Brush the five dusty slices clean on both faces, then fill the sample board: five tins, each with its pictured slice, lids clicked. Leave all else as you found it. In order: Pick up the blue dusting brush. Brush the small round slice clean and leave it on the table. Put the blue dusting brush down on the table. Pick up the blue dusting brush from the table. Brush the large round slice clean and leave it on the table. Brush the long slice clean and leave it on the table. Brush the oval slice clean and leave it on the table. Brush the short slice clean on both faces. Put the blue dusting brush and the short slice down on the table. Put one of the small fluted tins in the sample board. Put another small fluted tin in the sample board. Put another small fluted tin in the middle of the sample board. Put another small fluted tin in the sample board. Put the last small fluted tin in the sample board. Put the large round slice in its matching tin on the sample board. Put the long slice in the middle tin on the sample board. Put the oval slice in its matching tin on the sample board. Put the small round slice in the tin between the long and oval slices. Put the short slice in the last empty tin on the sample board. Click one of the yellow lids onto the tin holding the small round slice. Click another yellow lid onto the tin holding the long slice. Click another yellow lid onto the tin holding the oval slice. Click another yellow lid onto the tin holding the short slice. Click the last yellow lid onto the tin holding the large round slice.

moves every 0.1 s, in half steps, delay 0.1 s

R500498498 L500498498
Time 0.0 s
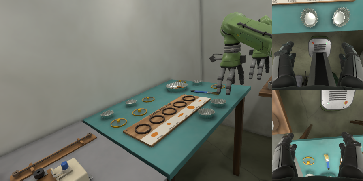C518 R664572463500600500422500437126t518426647i518574647m482574647r482426647e693537397 L597566415500600500578500563126t518574647i518426647m482426647r482574647e614525343

R500504498 L500504498
R500518498e500520500 L500518498e500520500
R502534498e500536500 L502536498e500536500
R502544498e500544500 L502544498e500544498
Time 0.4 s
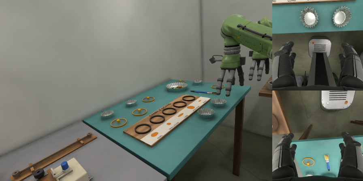C518 R664574463500600500422500437126t518426647i518574647m482574647r482426647e693538397 L597568415500600500578500563126t518574647i518426647m482426647r482574647e614526343

R500542498e500542500 L500542498e500542500
R500532498e500534500 L500532498e500536500
R500514498
hold
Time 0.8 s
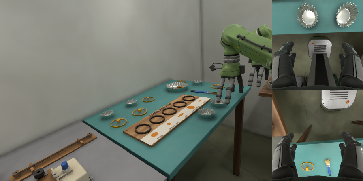C518 R664582463500600500422500437126t518426647i518574647m482574647r482426647e693547397 L597577415500600500578500563126t518574647i518426647m482426647r482574647e614535343

hold
hold
hold
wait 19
B505498500
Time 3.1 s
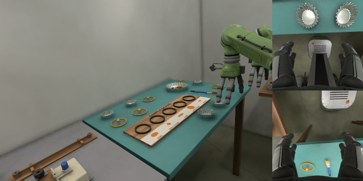C518 R664582463500600500422500437126t518426647i518574647m482574647r482426647e693547397 L597576415500600500578500563126t518574647i518426647m482426647r482574647e614535343

B513495501
B523491502
B532487502
B541484503
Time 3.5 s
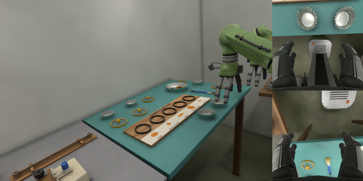C518 R663582466500600500422500437126t518426647i518574647m482574647r482426647e691547402 L596576418500600500578500563126t518574647i518426647m482426647r482574647e613535348

B548482503
B553480504
B557478504
B560476505
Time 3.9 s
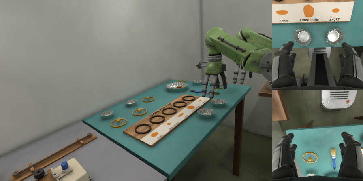C518 R655582487500600500423500436126t518426647i518574647m482574647r482426647e684547421 L589576438500600500577500564126t518574647i518426647m482426647r482574647e606535367

B562476504
B562476504
B559477504
B555479504
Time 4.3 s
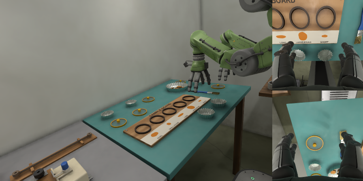C518 R645582513500600500424500435126t518426647i518574647m482574647r482426647e675547448 L579576464500600500576500565126t518574647i518426647m482426647r482574647e598535392

B550481504
B544483503
B536486503
B527490502
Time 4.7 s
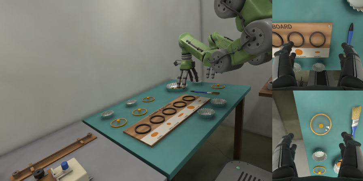C518 R636582535500600500425500434126t518426647i518574647m482574647r482426647e667547470 L571577485500600499575500566126t518574647i518426647m482426647r482574647e590535413

B518493501
B509496500
hold
hold
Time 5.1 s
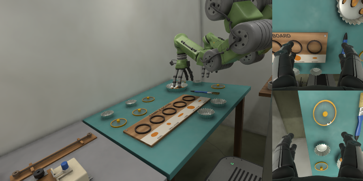C518 R632582544500600500425500434126t518426647i518574647m482574647r482426647e664547478 L567577493500600499575500566126t518574647i518426647m482426647r482574647e587535421

hold
hold
hold
hold
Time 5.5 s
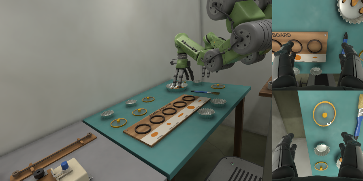C518 R633582543500600500425500434126t518426647i518574647m482574647r482426647e663547478 L568576492500600500575500566126t518574647i518426647m482426647r482574647e587535422

hold
hold
hold
R534486520t500504500i500496500m500496500r500504500 L540514506500496500500t500495500i500505500m500505500r500495500
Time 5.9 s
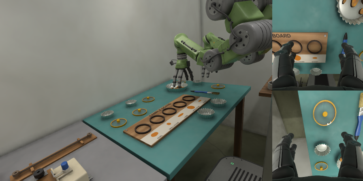C518 R632582543500600500425500434126t518426647i518574647m482574647r482426647e663547478 L568576493500600500575500566126t518574647i518426647m482426647r482574647e587535422

R565476545t500510500i500490500m500490500r500510500 L580530517500490500500t500490500i500510500m500510500r500490500
R581470555t500512500i500488500m500488500r500511500 L602538523500488500500t500488500i500512500m500512500r500488500
R581470555t500510500i500489500m500489500r500511500e500462530 L602536523502488500500t500490500i500511500m500511500r500489500
R581468553t500507500i500489500m500489500r500511500e502462536 L602536521502488500500t500493500i500511500m500511500r500489500
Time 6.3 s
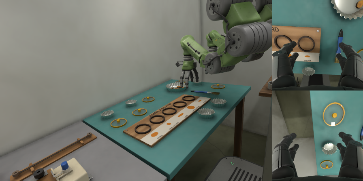C518 R643578551500600500425499434113t518435647i518564647m482564647r482436647e663543482 L581582496500600499571501570113t518564647i518436647m482436647r482564647e589539422

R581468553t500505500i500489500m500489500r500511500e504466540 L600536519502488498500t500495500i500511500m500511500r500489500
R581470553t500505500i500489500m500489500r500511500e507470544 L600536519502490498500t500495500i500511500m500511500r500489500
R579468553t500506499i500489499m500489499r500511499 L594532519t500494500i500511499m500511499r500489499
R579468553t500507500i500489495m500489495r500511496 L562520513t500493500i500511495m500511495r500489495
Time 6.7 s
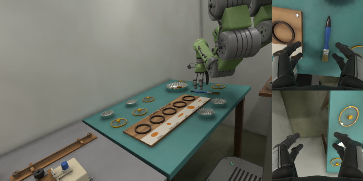C518 R660572562499600499425499434091t518444647i518551647m482551647r482448647e664536490 L601589501499600500565501576091t518556647i518449647m482449647r482551647e592545426

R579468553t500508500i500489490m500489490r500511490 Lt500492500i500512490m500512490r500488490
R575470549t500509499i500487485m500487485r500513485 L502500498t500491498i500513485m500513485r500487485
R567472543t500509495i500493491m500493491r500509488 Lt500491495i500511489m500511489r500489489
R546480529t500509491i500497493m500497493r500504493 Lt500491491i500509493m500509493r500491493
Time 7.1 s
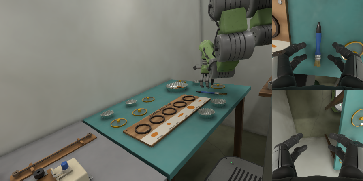C518 R676566574499600499425499434066t518454647i518536637m482536637r482464638e668529502 L609592503500600500565500576066t518546647i518465637m482465637r482535637e594547429

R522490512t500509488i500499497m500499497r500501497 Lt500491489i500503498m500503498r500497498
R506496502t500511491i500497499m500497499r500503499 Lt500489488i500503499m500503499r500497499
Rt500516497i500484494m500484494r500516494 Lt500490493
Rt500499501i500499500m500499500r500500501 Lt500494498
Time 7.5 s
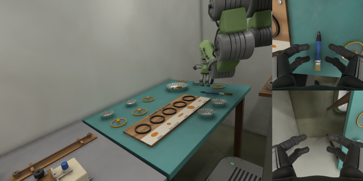C518 R683564578500600499425499434049t518466635i518531631m482531631r482469630e670527507 L609592502500600500565500576045t518533634i518472631m482472631r482528631e594547429

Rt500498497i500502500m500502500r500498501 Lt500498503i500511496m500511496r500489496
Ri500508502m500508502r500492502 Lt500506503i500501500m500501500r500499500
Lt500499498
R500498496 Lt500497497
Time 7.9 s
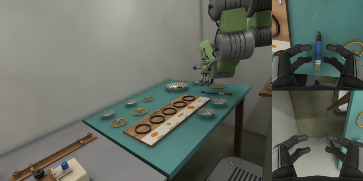C518 R683564578500600500425500434044t518469632i518529630m482529630r482472630e670527507 L609592502500600500565500576034t518529634i518479629m482479629r482521629e594547429

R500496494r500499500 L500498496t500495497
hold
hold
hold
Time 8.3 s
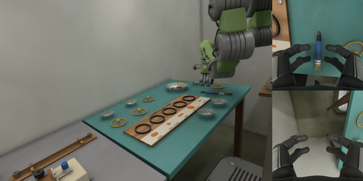C518 R683564578500600500425500434046t518469631i518531630m482531630r482470630e670527506 L609592502500600500565500576035t518526631i518475630m482475630r482525630e594547428

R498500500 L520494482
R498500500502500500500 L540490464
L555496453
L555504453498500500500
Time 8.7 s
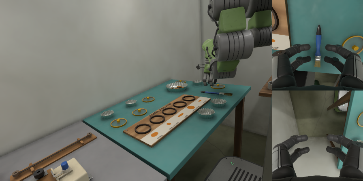C518 R683564578500600500425500434046t518469631i518531630m482531630r482470630e670527506 L615591498500600501565500576035t518526631i518475630m482475630r482525630e594547426

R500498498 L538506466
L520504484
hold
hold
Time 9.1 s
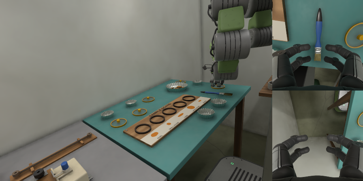C518 R683564578500600501425500434046t518469631i518531630m482531630r482470630e670527506 L622592492500600500565501576035t518526631i518475630m482475630r482525630e595548423

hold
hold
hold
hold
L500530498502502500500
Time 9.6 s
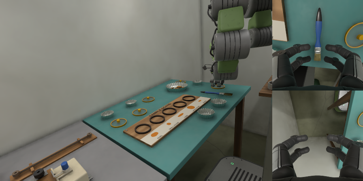C518 R683564578500600501425500434046t518469631i518531630m482531630r482470630e670527506 L622592492500600500565500576035t518526631i518475630m482475630r482525630e595548423

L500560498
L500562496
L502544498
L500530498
